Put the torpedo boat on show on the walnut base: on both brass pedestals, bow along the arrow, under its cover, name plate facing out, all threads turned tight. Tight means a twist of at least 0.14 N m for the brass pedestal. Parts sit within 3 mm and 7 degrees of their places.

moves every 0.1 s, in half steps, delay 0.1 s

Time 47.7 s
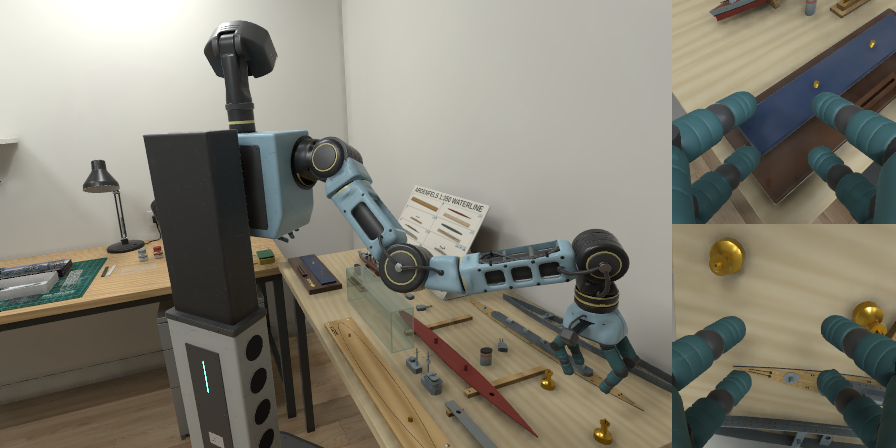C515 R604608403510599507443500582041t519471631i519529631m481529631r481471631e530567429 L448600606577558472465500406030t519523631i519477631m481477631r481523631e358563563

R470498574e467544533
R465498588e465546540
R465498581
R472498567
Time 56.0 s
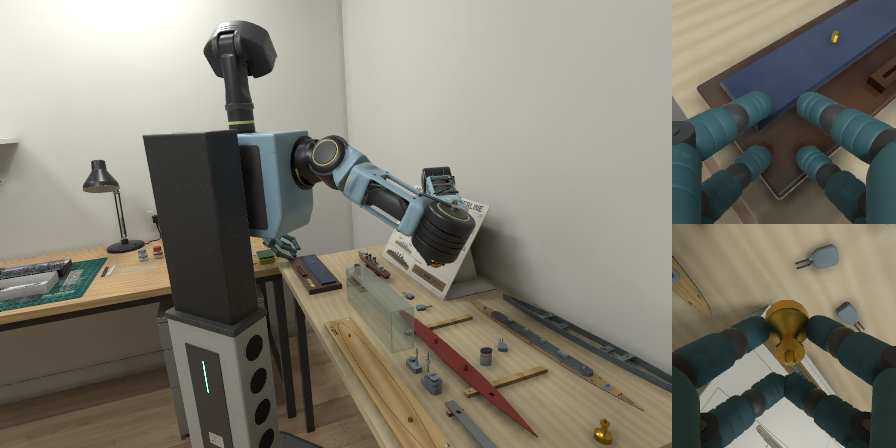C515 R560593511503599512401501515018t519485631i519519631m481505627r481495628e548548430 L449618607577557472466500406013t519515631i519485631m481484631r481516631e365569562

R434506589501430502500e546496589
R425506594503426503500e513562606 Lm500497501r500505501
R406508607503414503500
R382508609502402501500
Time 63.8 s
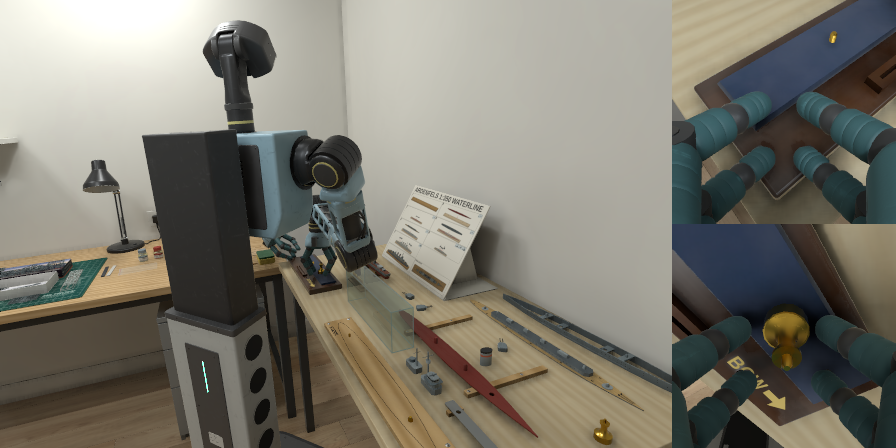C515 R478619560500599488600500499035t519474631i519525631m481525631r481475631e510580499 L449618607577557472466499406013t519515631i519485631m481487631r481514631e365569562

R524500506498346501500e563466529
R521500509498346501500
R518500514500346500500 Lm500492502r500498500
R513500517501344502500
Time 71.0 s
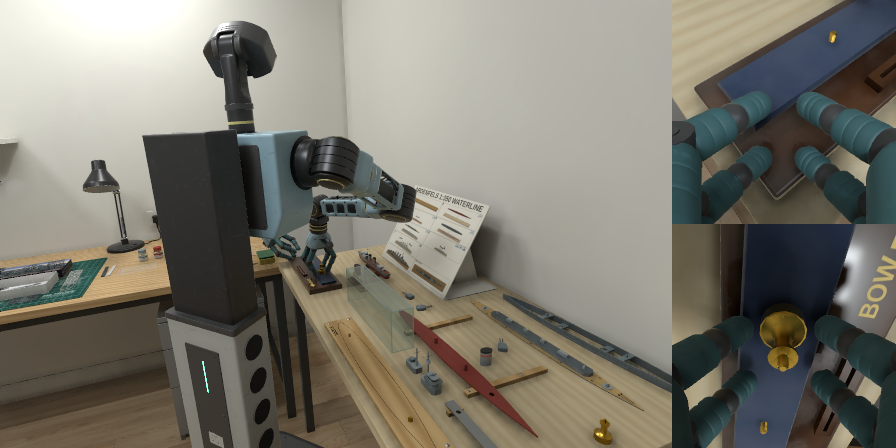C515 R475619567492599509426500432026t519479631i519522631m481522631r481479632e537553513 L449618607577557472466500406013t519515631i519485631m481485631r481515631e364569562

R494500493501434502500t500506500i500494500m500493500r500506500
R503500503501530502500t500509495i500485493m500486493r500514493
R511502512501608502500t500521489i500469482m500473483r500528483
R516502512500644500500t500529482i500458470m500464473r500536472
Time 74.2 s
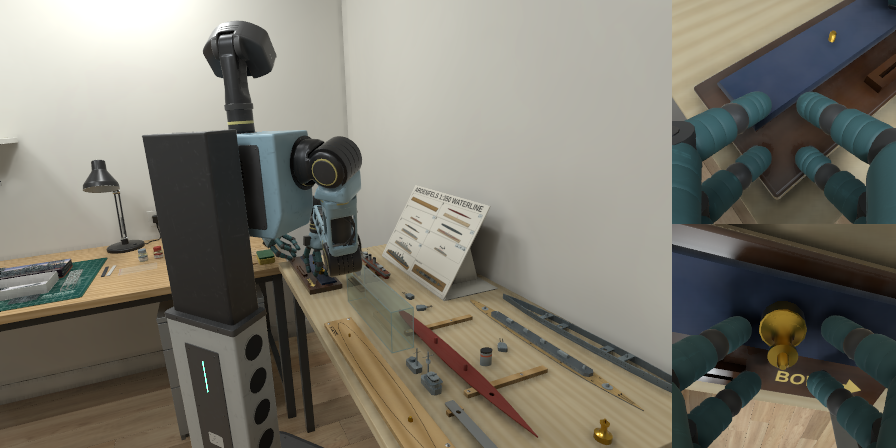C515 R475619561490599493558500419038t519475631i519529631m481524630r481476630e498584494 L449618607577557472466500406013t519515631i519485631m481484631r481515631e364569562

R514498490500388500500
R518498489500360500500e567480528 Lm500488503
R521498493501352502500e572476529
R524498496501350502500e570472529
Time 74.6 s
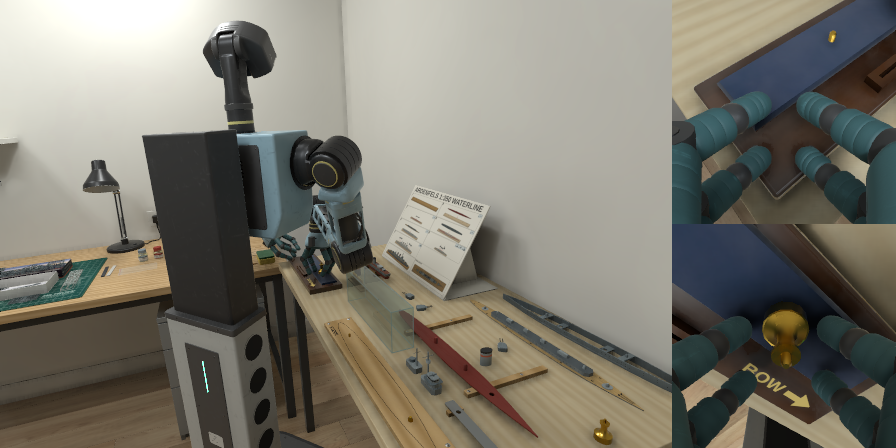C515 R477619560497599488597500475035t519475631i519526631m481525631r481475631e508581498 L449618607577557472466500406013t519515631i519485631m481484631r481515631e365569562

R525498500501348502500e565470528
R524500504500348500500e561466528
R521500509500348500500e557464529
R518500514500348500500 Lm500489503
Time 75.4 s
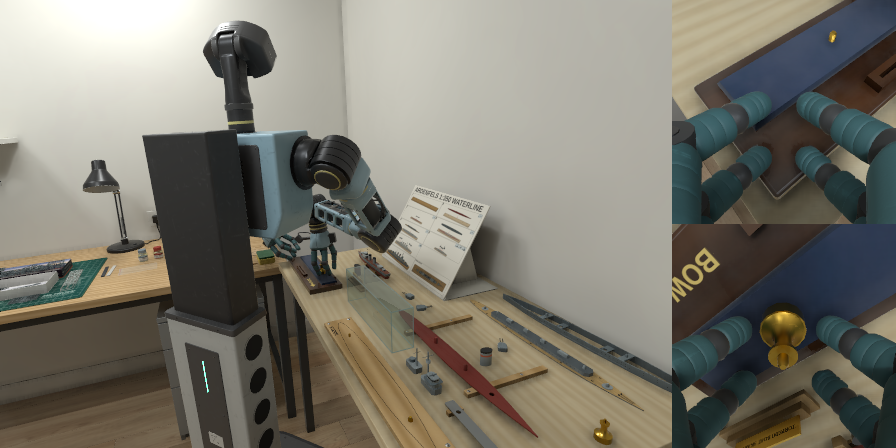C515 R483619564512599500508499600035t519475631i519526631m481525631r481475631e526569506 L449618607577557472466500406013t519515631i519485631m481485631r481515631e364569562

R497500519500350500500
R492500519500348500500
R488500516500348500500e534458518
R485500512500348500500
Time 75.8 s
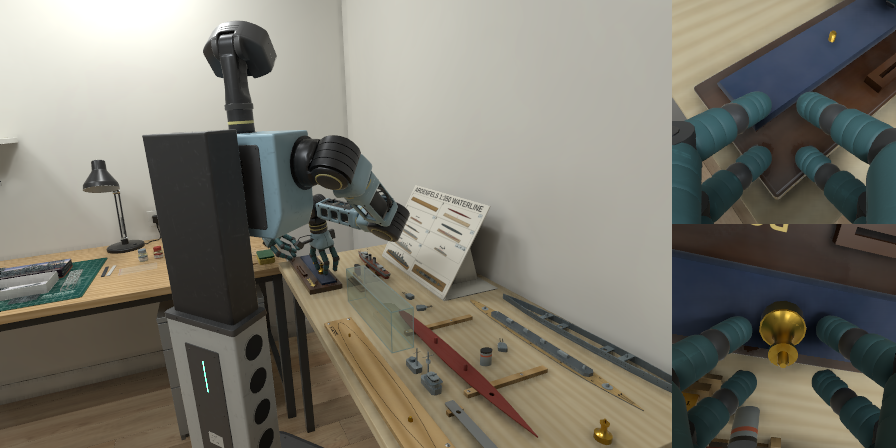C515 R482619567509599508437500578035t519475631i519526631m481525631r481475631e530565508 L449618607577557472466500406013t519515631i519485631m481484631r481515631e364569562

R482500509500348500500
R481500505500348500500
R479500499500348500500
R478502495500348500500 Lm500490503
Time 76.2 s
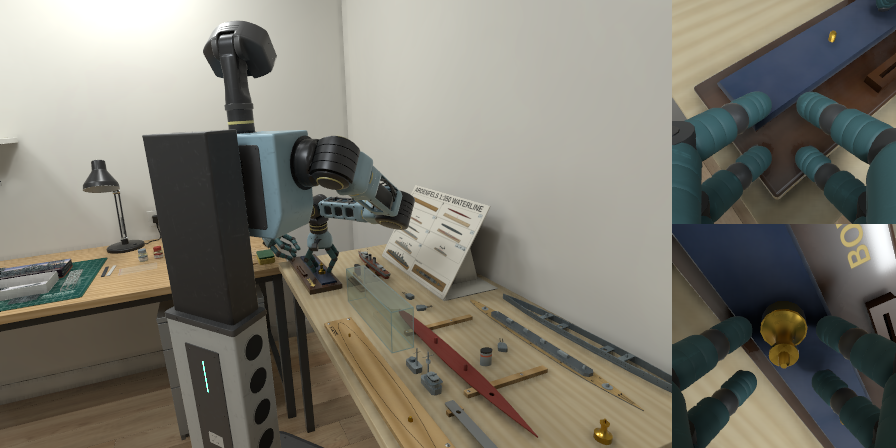C515 R479619569500599513400500502035t519475631i519526631m481525631r481475631e535558511 L449618607577557472466500406013t519515631i519485631m481484631r481515631e364569562

R481502490500348500500t500510500i500490500m500490500r500510500
R484502488500348500500t500511500i500489500m500488500r500512500
R491500490500392500500t500511500i500489500m500488500r500512500
R499500498500482500500t500501499i500498499m500498499r500502499
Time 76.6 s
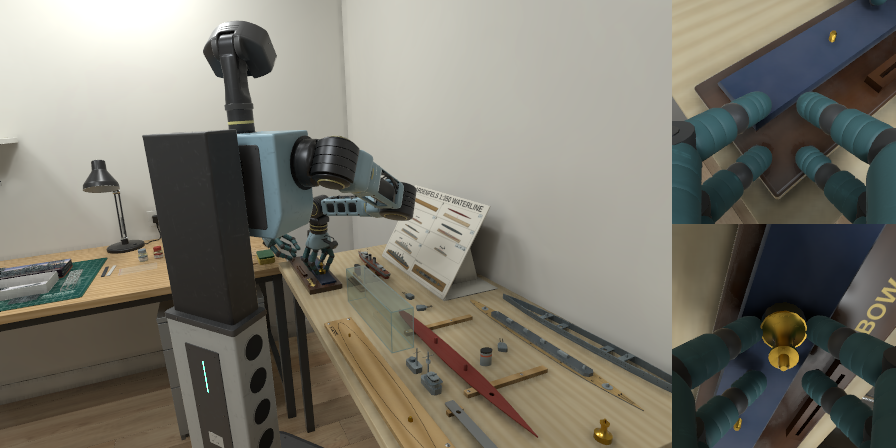C515 R475619567490599508439500421020t519482631i519519631m481515631r481485631e537552513 L449618607577557472466500406013t519515631i519485631m481485631r481515631e364569562

R508502506500570500500t500511495i500482492m500485492r500515492
R513502511500626500500t500522488i500466480m500471481r500529481
R519500510500646500500t500528484i500459472m500465474r500535474e489526488
R520500505501652502500i500460473m500473480r500527480e487528489
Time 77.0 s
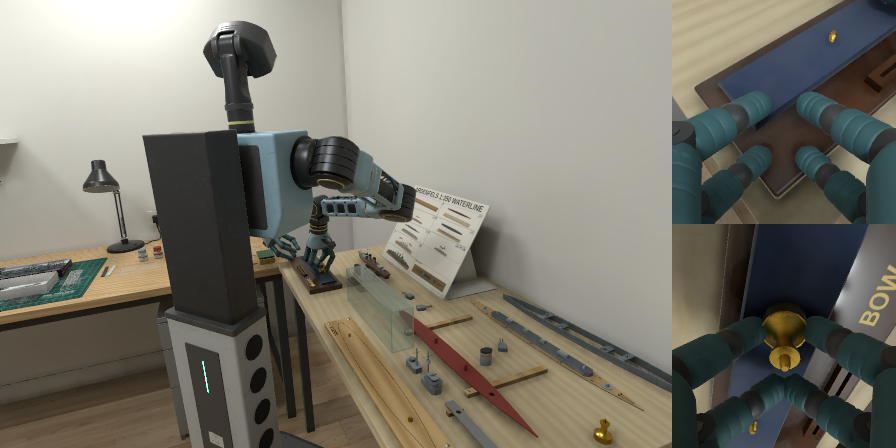C515 R477620568495599511408500461017t519484630i519517630m481505625r481495626e536555512 L449618607577557472466500406013t519515631i519485631m481485631r481515631e364569562

R521498501502654499500t500528485i500459472m500472480r500528480
R522498496502654499500 Lr500504501
R519498493502652499500
R517500487500652500500
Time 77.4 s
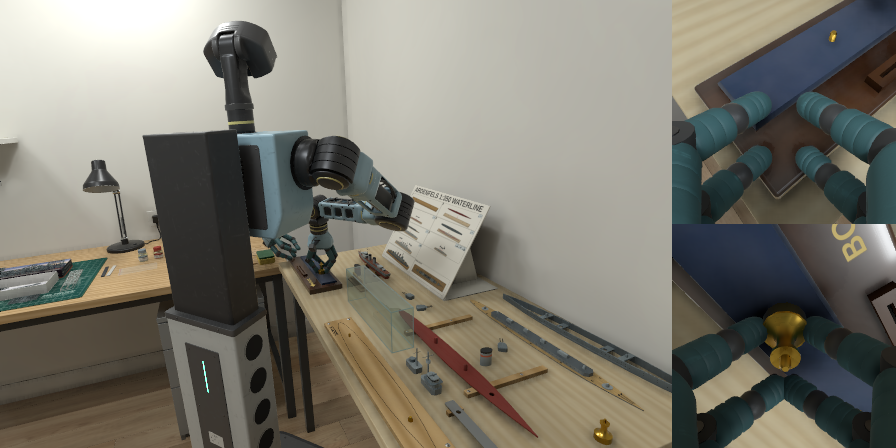C515 R481620568505599511411500545017t519484630i519517630m481505626r481495626e533561510 L449618607577557472466500406013t519515631i519485631m481485631r481515631e364569562

R514500484500652500500 Lm500490502
R510500483500654500500
R507498480500654500500
R503498479500654500500e461536485
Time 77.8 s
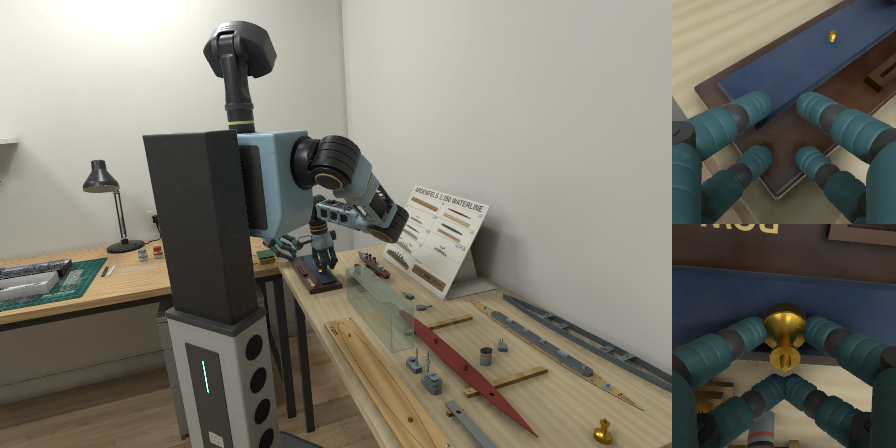C515 R483620566511599504467500594017t519484630i519517630m481505626r481495626e529566508 L449618607577557472466500406013t519515631i519485631m481485631r481515631e364569562

R497498480499652498500
R493498481499652498500
R489500482500652500500
R485500483500652500500
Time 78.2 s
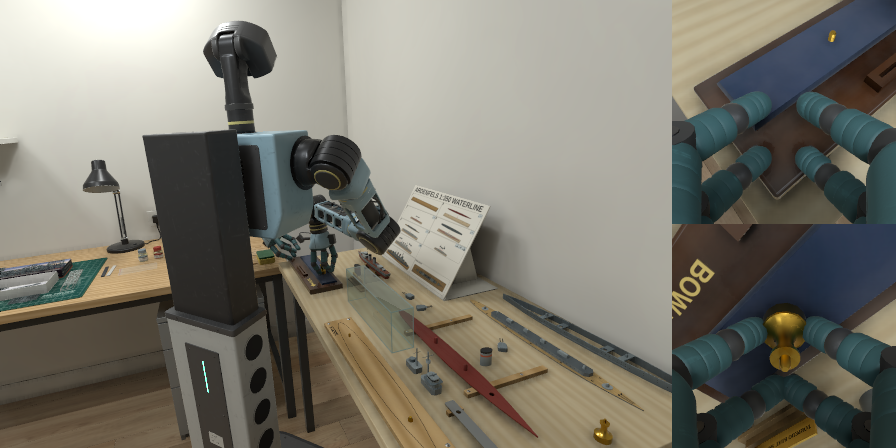C515 R482620562510599493560500580017t519484630i519517630m481505626r481495626e521574504 L449618607577557472466500406013t519515631i519485631m481484631r481515631e364569562

R482500486500652500500
R479500491498652501500e444530475
R478500495500652500500e443528473 Lm500491503
R479500499500652500500e442526474
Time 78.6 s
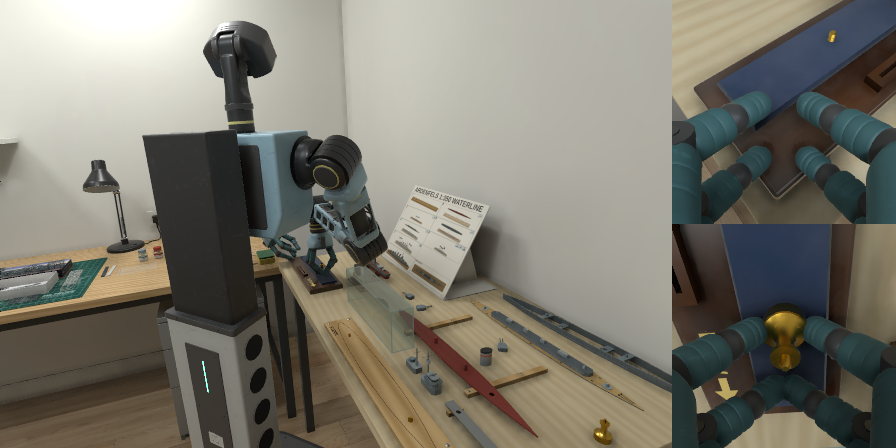C515 R479620560501599488600500506017t519484630i519517630m481505626r481495626e511579500 L449618607577557472466500406013t519515631i519485631m481484631r481515631e364569562

R478500504500652500500t500516493i500474488m500483490r500517490e435524472
R482500509500654500500t500501499i500497499m500498499r500502499e430522471
R486500508500632500500t500498500i500502500m500502500r500498500e440516474
R491500506500586500500t500496500i500504500m500504500r500496500
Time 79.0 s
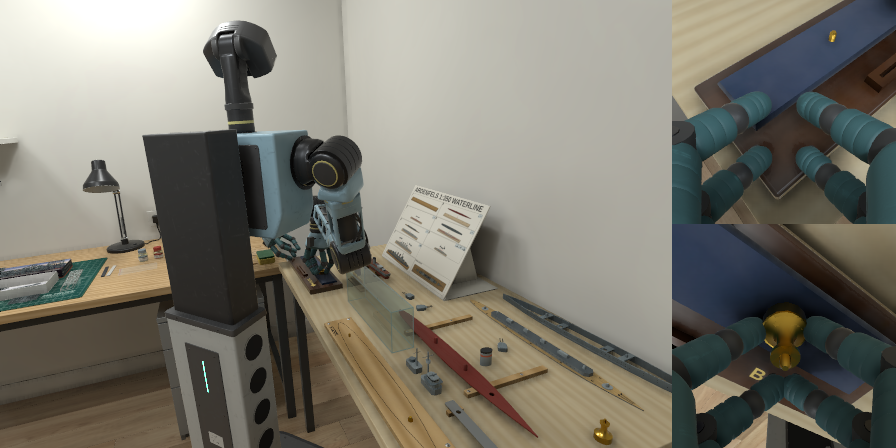C515 R475619561491599491570500429021t519482630i519519630m481506627r481493627e501583495 L449618607577557472466500406013t519515631i519485631m481485631r481515631e364569562

Rt500494500i500507500m500511501r500489501
Rt500492501i500509501m500514503r500486503 Lm500491502r500503502
Rt500495501i500509501m500513504r500487504
Rt500498501i500507501m500510503r500490503
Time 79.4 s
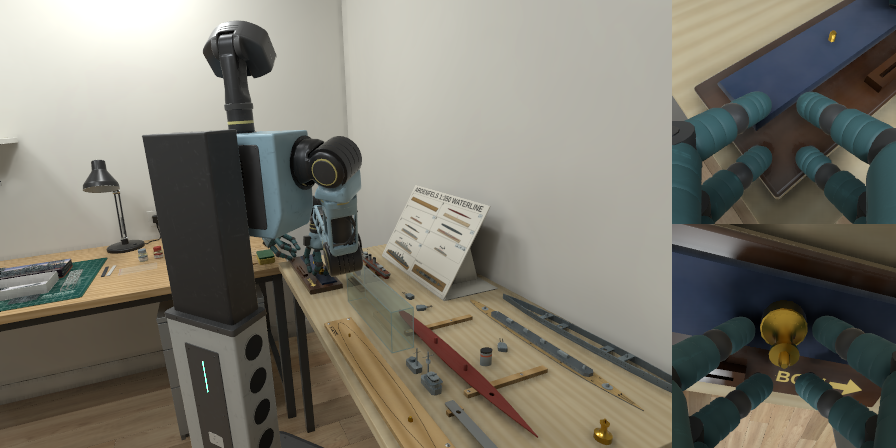C515 R475619562490599493557500418035t519475631i519526631m481519629r481481629e498583494 L449618607577557472466500406013t519515631i519485631m481484631r481515631e364569562

R501500498500494500500i500505501
R505500495501456502500i500504500m500504501r500496501 Lr500504501
R510498491501408502500 Lm500492502
R518498489501370502500i500501500
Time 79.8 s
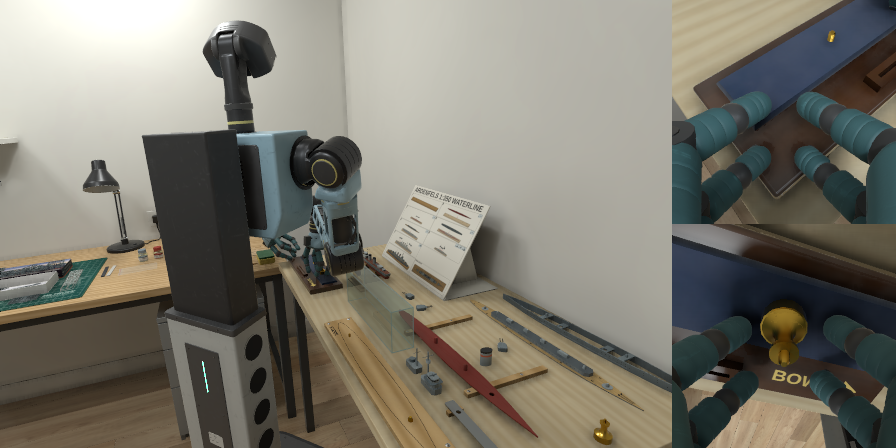C515 R475619561491599491572500431040t519474631i519531631m481525631r481475631e501583495 L449618607577557472466500406013t519515631i519485631m481484631r481515631e365569562

R522496490500352500500i500498500e570478529
R523496494500348500500i500495500e572472531 Lm500492502
R524498498500346500500i500495500
R524500504498346501500
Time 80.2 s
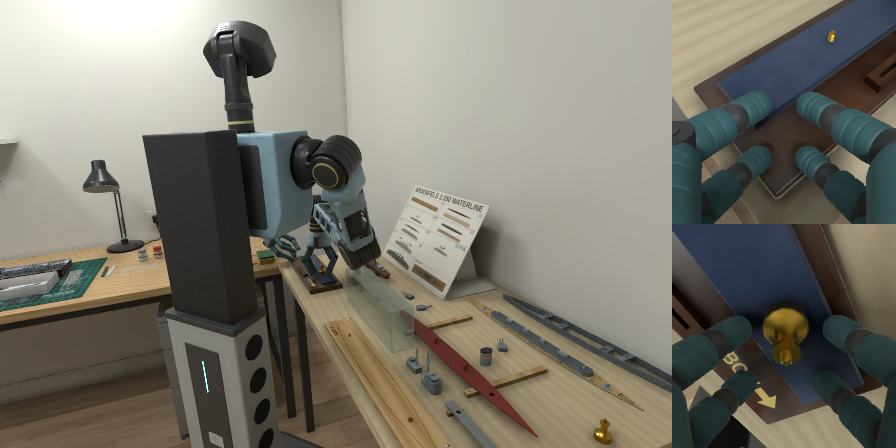C515 R478619560500599488600500498038t519474631i519529631m481525631r481475631e509580498 L449618607577557472466500406013t519515631i519485631m481484631r481515631e365569562

R523500509498346501500
R518500512499348502500 Lm500493502
R514498515501348502500i500499500 Lr500504501
R511498518501348502500
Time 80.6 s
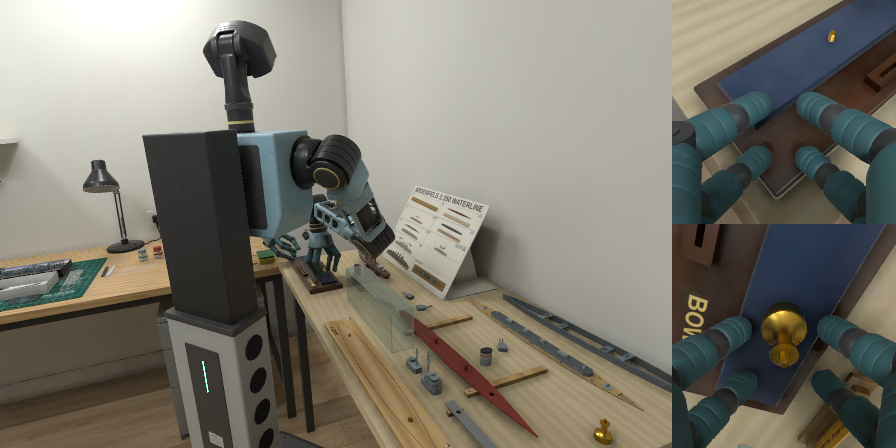C515 R482619562510599493557500582035t519474631i519526631m481525631r481475631e521573504 L449618607577557472466500406013t519515631i519485631m481485631r481515631e365569562

R507498521500346500500e550456524
R504500522500346500500
R499500521500346500500
R492500519500348500500
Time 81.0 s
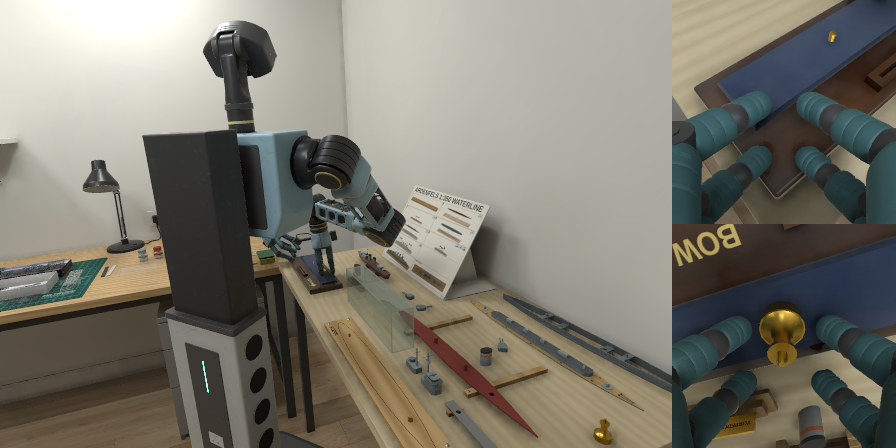C515 R483619566512599504473500596035t519474631i519526631m481525631r481475631e528566508 L449618607577557472466500406013t519515631i519485631m481485631r481515631e364569562

R488500518500346500500
R485500512500346500500
R482500511500346500500
R481500505500346500500
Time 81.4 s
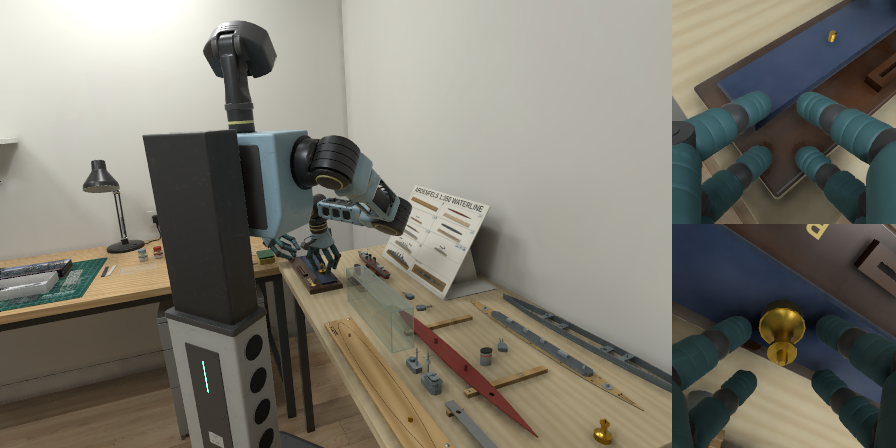C515 R480619569505599512408500540035t519474631i519526631m481525631r481475631e533560510 L449618607577557472466500406013t519515631i519485631m481485631r481515631e364569562

R480500501500346500500 Lm500493502
R480498495500346500500
R479498491500346500500 Lr500503501
R482498488500348500500
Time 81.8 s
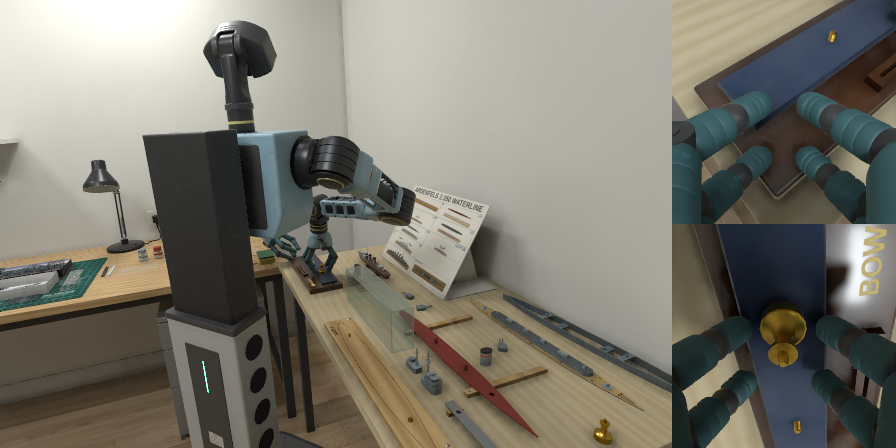C515 R477619568494599511411500455035t519474631i519526631m481525631r481475631e537555512 L449618607577557472466500406013t519515631i519485631m481485631r481515631e364569562

R486500485500348500500
R491500482500346500500e506466517
R494502479500346500500e503468518
R498502478500346500500e501470518
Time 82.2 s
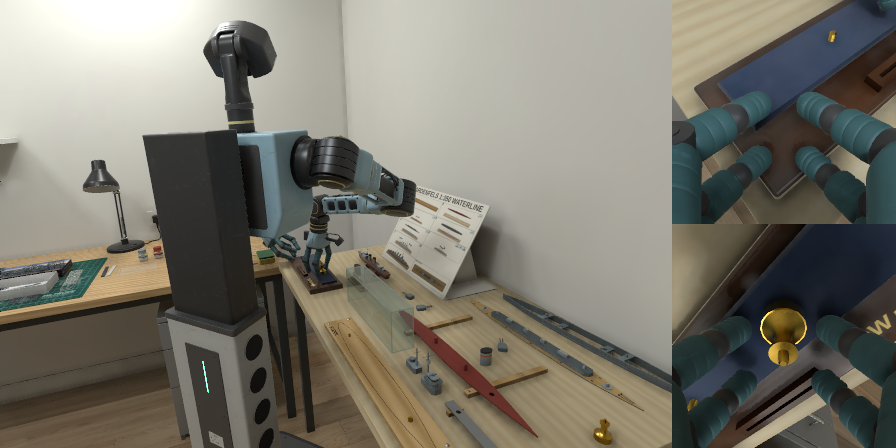C515 R474619566488599503477500403035t519474631i519526631m481525631r481475631e538550515 L449618607577557472466500406013t519515631i519485631m481485631r481515631e364569561

R503502479500352500500e496476517
R502502483501390502500e497482513
R502500491501438502500e498490507 Lm500494502
R501500496500476500500
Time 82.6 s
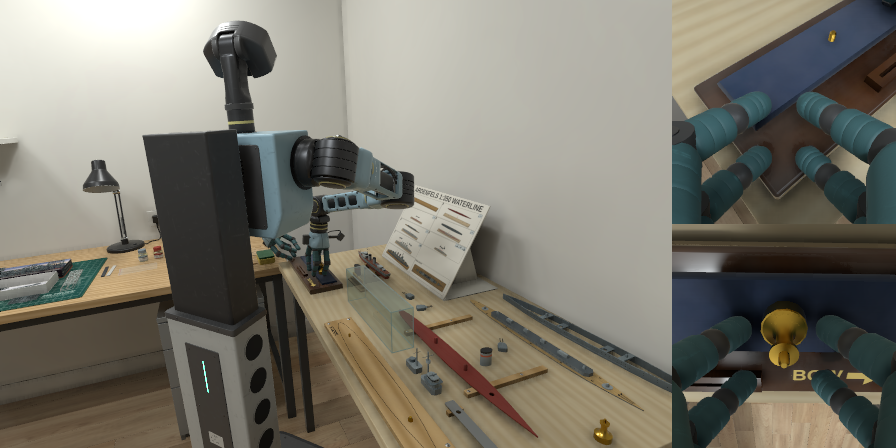C515 R475619562488599495544500410035t519474631i519526631m481525631r481475631e537546517 L449618607577557472466500406013t519515631i519485631m481485631r481515631e364569561

R502500499
hold
hold
Rt500511500i500489500m500489500r500511500
Rt500512500i500488500m500488500r500512500
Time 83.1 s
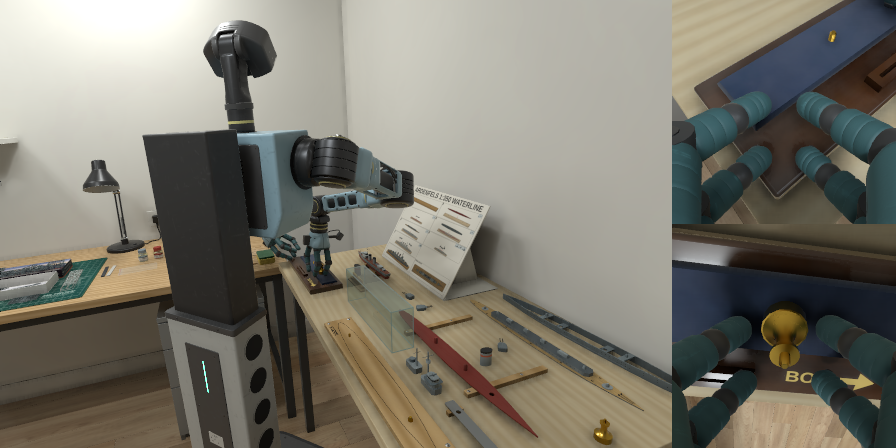C515 R475619563489599495546500411034t519475631i519525631m481525631r481475631e537546517 L449618607577557472466500406013t519515631i519485631m481485631r481515631e364569561

R502502499t500512500i500487500m500488500r500512500
Rt500502498i500495498m500497498r500504498
Rt500509495i500484493m500490494r500511494
Rt500516492i500475487m500482489r500519489
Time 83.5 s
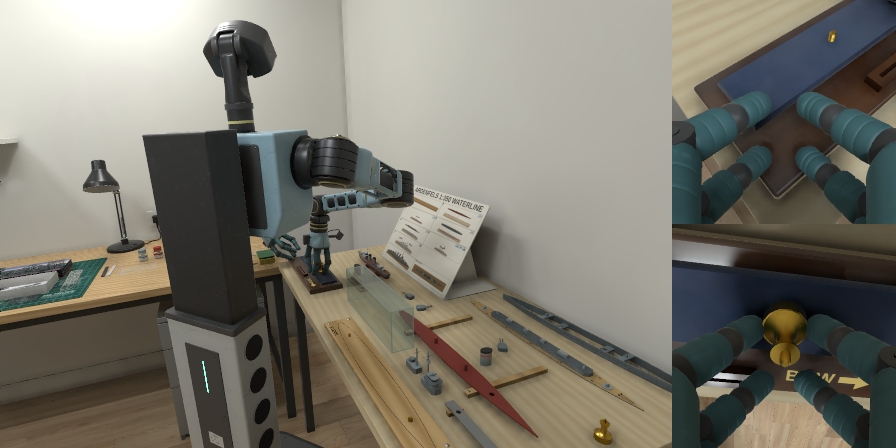C515 R475619563489599495546500411022t519482632i519520632m481514631r481487631e537546517 L449618607577557472466500406013t519515631i519485631m481485631r481515631e365569561

Rt500518493i500473487m500481490r500519490
Rt500519492i500473487m500485492r500514492
R501500502501520502500m500486493r500513493 Lr500502501
R498500509501564502500
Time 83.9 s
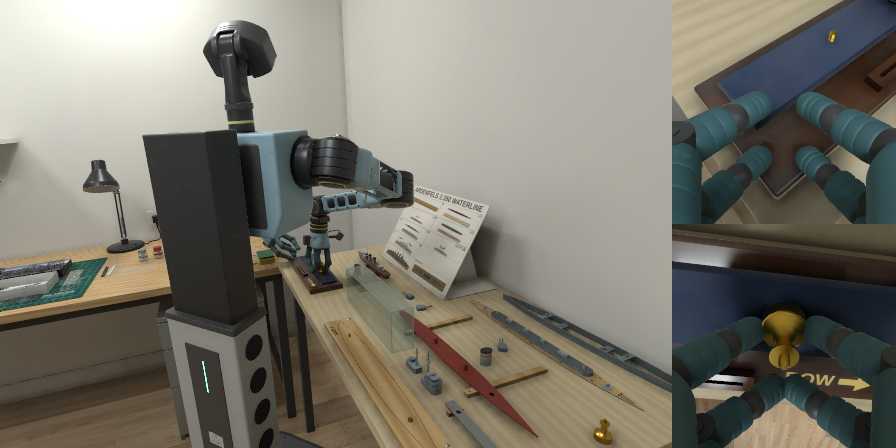C515 R475619563489599494546500411020t518482630i519518631m481506626r481495626e537546517 L449618607577557472466500406013t519515631i519485631m481485631r481515631e364569561

R497500513500608500500
R499500519500634500500t500514495i500479492m500493497r500507497
R503500520500644500500t500515495i500478491m500492496r500508496
R507500519500646500500t500517494i500475489m500489495r500511495
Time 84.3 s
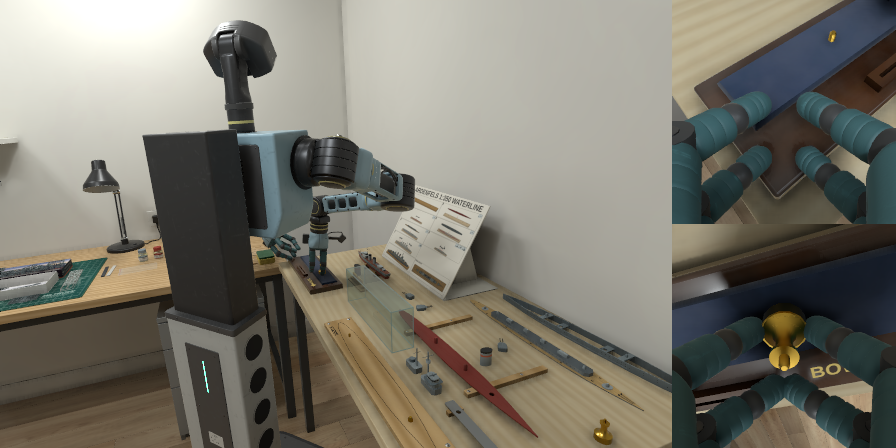C515 R474619565488599501490500400020t518482630i519519631m481506626r481494627e538550515 L449618607577557472466500406013t519515631i519485631m481485631r481515631e364569561

R511500518502646499500t500518493i500472487m500486493r500514493
R514502515502646499500 Lm500495501
R518502512502646499500
R519500508502646501500
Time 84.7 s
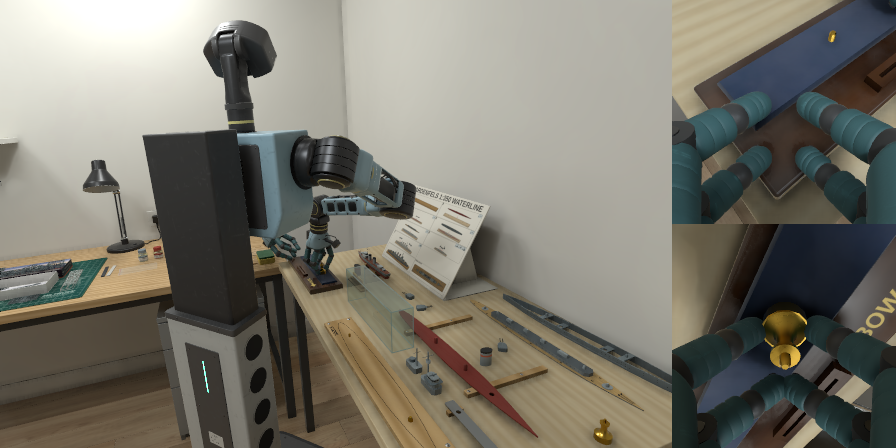C515 R476619568493599510420500440018t518483631i519518631m481505627r481495627e537554512 L449618607577557472466500406013t519515631i519485631m481485631r481515631e365569562

R519500503502646499500e487526491
R521502501500646500500
R520502497500646500500
R518502491500646500500
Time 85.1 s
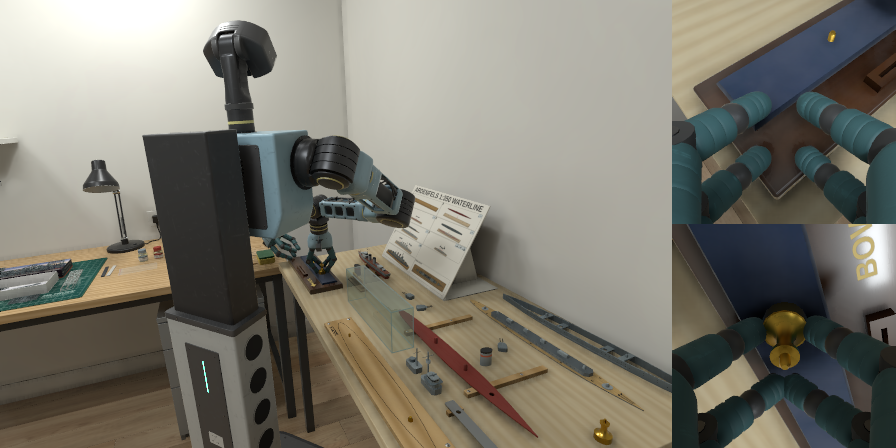C515 R479619569501599512400500509018t518483631i519518631m481505627r481495627e535558511 L449618607577557472466500406013t519515631i519485631m481484631r481515631e364569562

R517502487502648499500
R514500484502648499500
R510500483500646500500 Lm500496502
R508500481500646500500
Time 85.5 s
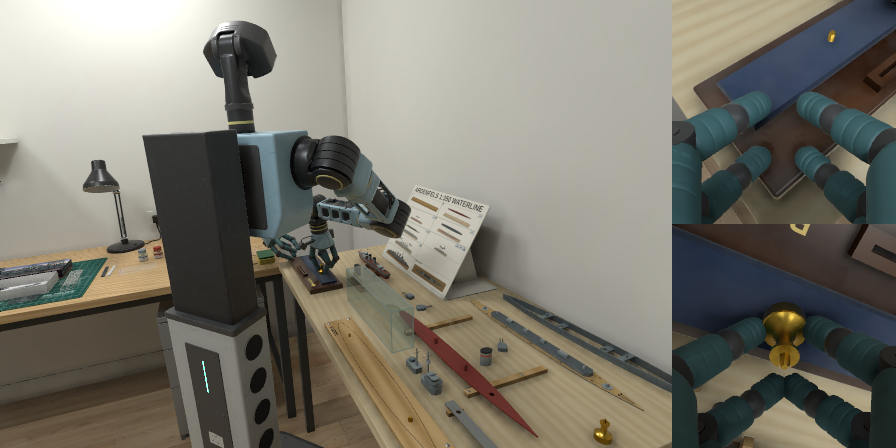C515 R482619567510599507440500580018t518483631i519518631m481505627r481495627e531564509 L449618607577557472466500406013t519515631i519485631m481484631r481515631e365569562

R503500481500646500500 Lr500503501
R499500480499646498500e461534485
R495500481499646498500e461532483
R491500482499646498500e458532482
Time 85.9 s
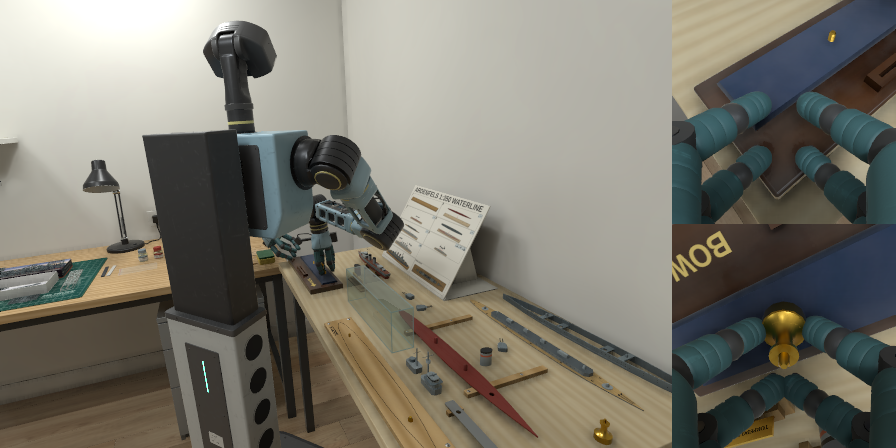C515 R483619563512599496529500596018t518483631i519517631m481505627r481495627e523572505 L449618607577557472466500406013t519515631i519485631m481485631r481515631e364569562

R488500485500638500500
R488500487500620500500 Lm500496501
R487500491500602500500
R488500493500590500500
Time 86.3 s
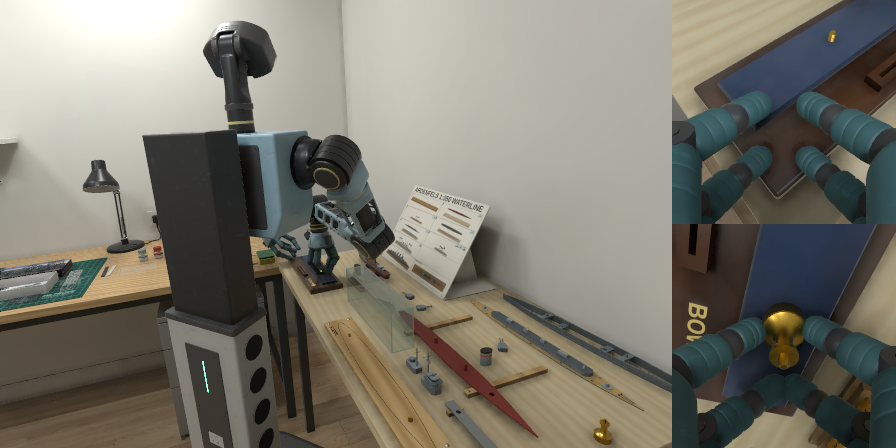C515 R481619561506599490583500556018t518483631i519517631m481505627r481495627e518576503 L449618607577557472466500406013t519515631i519485631m481485631r481515631e364569562

R490500494500574500500
R495500497500548500500 Lr500502501
Ri499474487
Ri499474487
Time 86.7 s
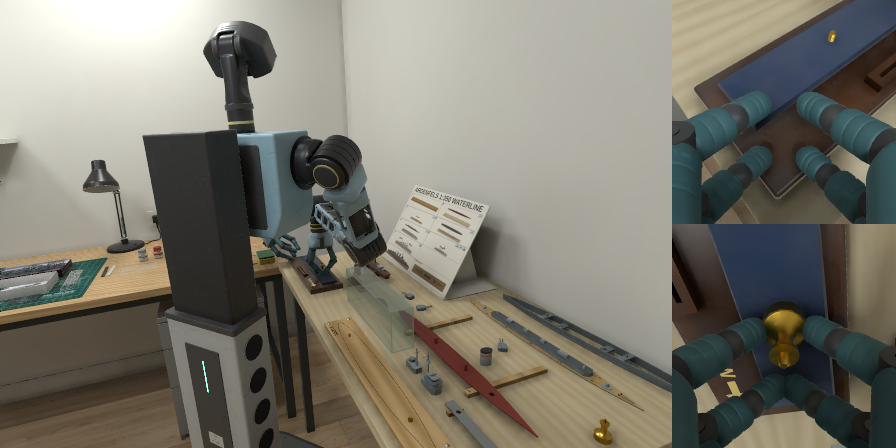C515 R479619560501599488599500513018t518483631i519517631m481505627r481495627e512579500 L449618607577557472466500406013t519515631i519485631m481485631r481515631e364569562

Ri499474487
Ri499474487
R499500498500502500500i498474487
R498500499500518500500i498474487
R495500497500536500500i498474487
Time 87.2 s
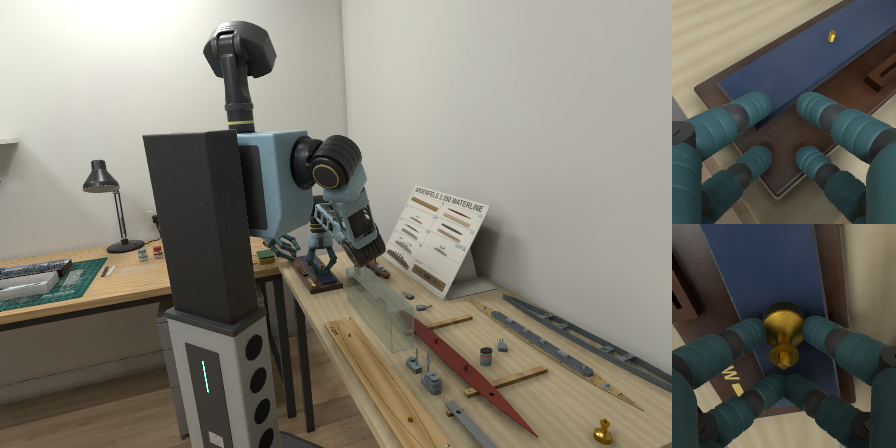C515 R479619560501599488599500511018t518483631i519517631m481505627r481495627e512579500 L449618607577557472466500406013t519515631i519485631m481485631r481515631e364569562

R493500498500550500500i498474487
R492500500500556500500i498474487e481508492 Lr500502500
R494500500500542500500i498474488
R498500499500526500500i498474487
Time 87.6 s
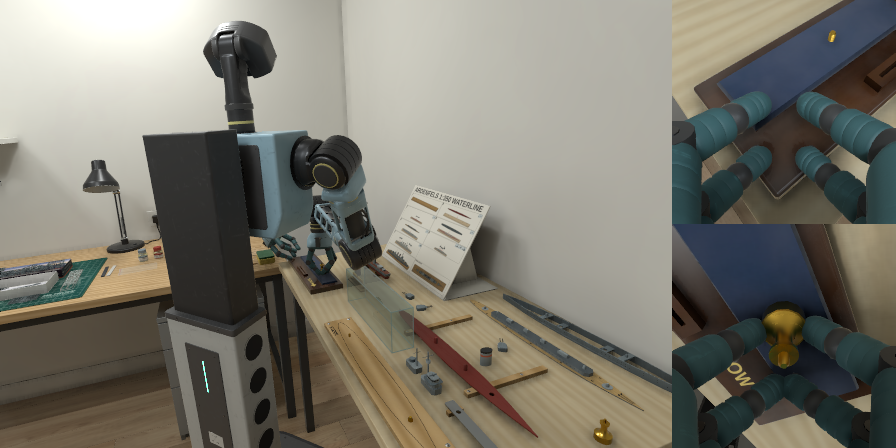C515 R478619560498599488599500485018t517483631i519517631m481505627r481495627e509580498 L449618607577557472466500406013t519515631i519485631m481485631r481515631e364569562

R499500498500510500500t502517493i498474488 Lr500501501
Ri498474488
Ri498474488
Ri498474487
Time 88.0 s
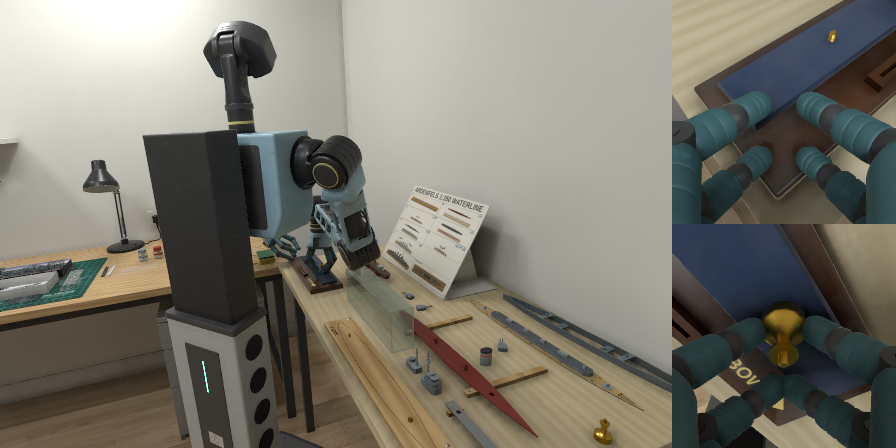C515 R478619560497599488598500478018t518483631i519517631m481505627r481495627e509581498 L449618607577557472466500406013t519515631i519485631m481485631r481515631e364569562

R500502500500510500500i498474487
R496500501500530500500i497474487
R494500502500540500500i497474487
R496500501500534500500i497474487 Lm500497502
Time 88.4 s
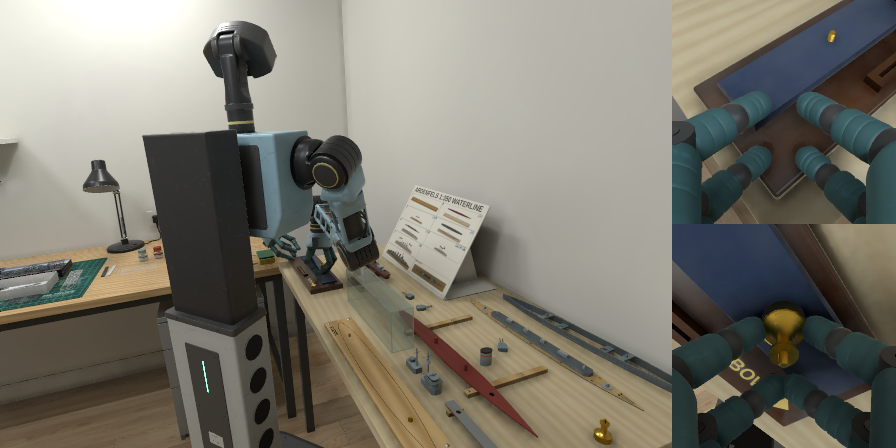C515 R478619560496599488595500470018t518483631i519517631m481505627r481495627e508581498 L449618607577557472466500406013t519515631i519485631m481484631r481515631e364569562

Ri497474487
Ri497474487
Ri497474487 Lm500497501
Ri497474487
Rt501514494i498478491m500489494r500511494
Rt500506498i499491497m500496498r500504498
Rt500499500i500501500m500501500r500499500
Rt500497500i500503500m500503500r500497500 Lr500501500
Rt500495500i500505500m500505500r500495500
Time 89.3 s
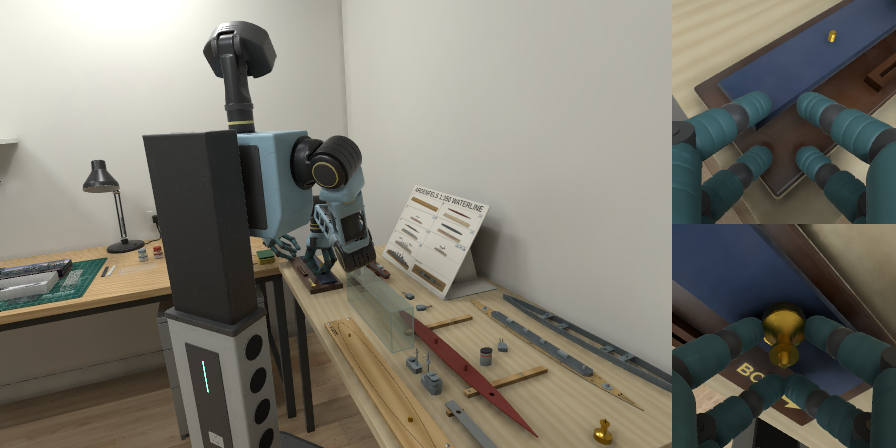C515 R477619561495599489592500460022t518481631i519520631m481507627r481493627e506581497 L449618607577557472466500406013t519515631i519485631m481485631r481515631e364569562

Rt500490500i500510500m500514502r500486502
Ri500511500m500516503r500484503
Ri500510500m500514503r500486503 Lr500500501
Ri500508500m500509502r500491502
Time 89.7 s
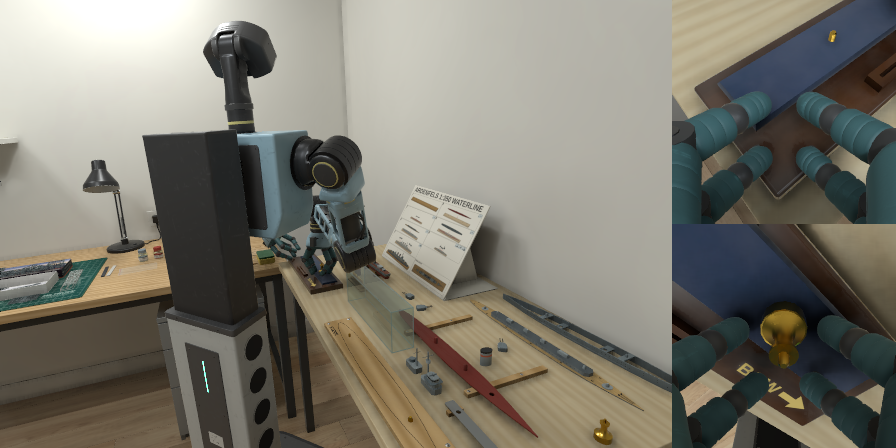C515 R477619561495599489591500460040t518472631i519528631m481520629r481480629e506582497 L449618607577557472466500406013t519515631i519485631m481485631r481516631e364569562

Rt501500500i500499500
Ri500496500m500503501r500497501
hold
R500496500i500497500
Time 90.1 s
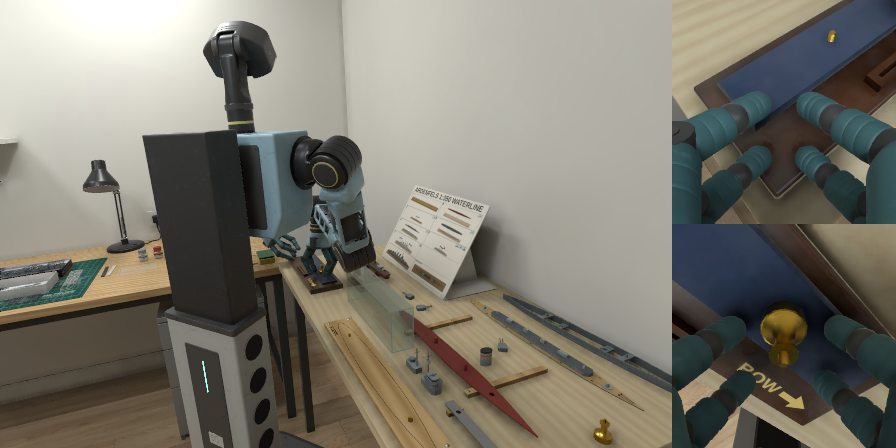C515 R477619561495599489591500460041t519471631i519529631m481526631r481474631e506582497 L449618607577557472466500406013t519515631i519485631m481485631r481515631e364569562

R500474500e509494510
R502448499i500500501e542478526
R519430493500498500500i500501500e583462534 Lr500501500
R542426485500496500500m500501500r500499500e609450529
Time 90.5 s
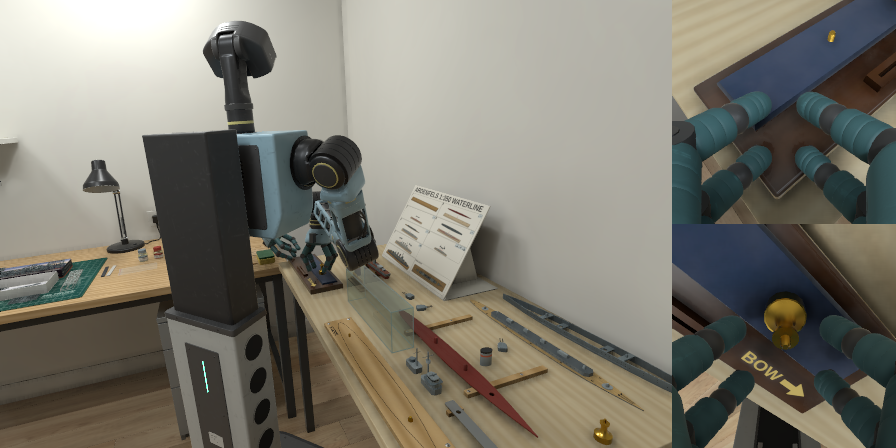C515 R477613561495599489592500460040t519471631i519528631m481527631r481473631e512579500 L449618607577557472466500406013t519515631i519485631m481485631r481515631e365569562

R583434470498492501500m500502500r500498500e627448504
R619444457499488502500t500499500e634450473
R646458441498484501500e647438445 Lm500497501
R658468432498484501500m500501500e654418425 Lr500499500
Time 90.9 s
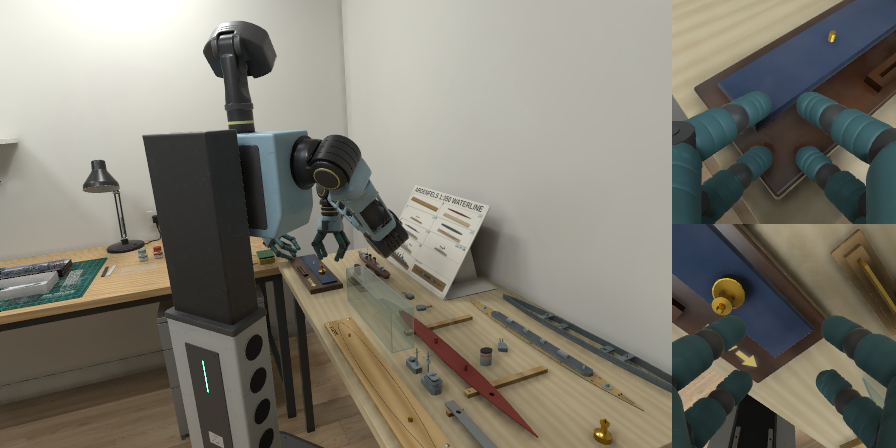C515 R494603555496599490594500465041t519471631i519529631m481528631r481472631e533571497 L449618607577557472466500406013t519515631i519485631m481485631r481515631e364569562

R662478425498482501500e651396407
R661484419498484501500e628396390
R657490412498484501500e598406375
R653492404498484501500
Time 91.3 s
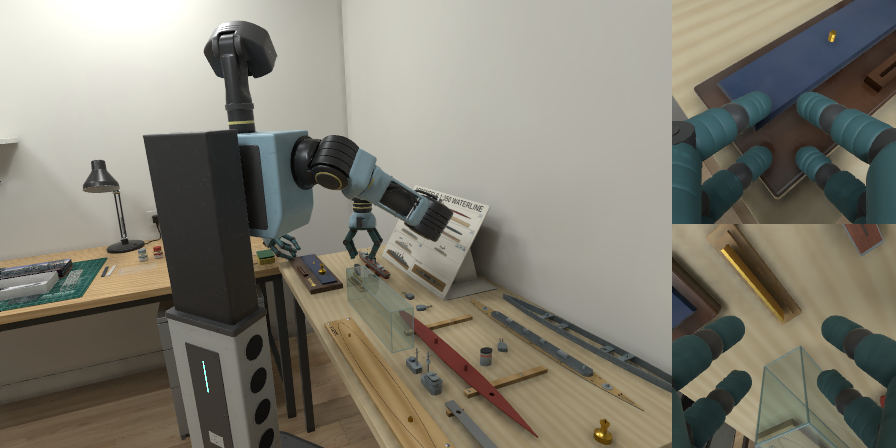C515 R520600542497599489597500474042t519471631i519529631m481529631r481471631e556555480 L449618607577557472466500406013t519515631i519485631m481485631r481515631e364569561

R646494394498482501500
R637496384498482499500
R628498374498482499500
R618498366498484499500
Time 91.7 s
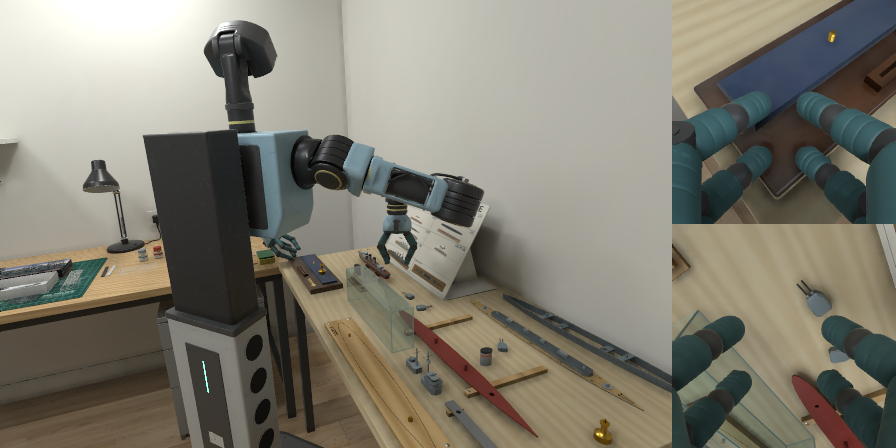C515 R543600524497599488599501484042t519471631i519529631m481529631r481471631e563540456 L449618607577557472466500406013t519515631i519485631m481485631r481515631e364569562

R610498360498484499500
R605496357499484498500 Lm500498500
R602496353499482498500
R602494352499482498500e446366427
